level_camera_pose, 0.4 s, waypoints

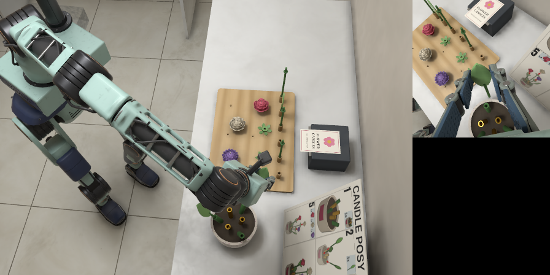R 72 965 416, 36 82 44, 78 -1 -63, 33. Camera 1162, -6 87 48, 100 7 0
R518741354536582544578499437033

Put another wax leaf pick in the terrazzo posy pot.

R518741353534583545580500440030
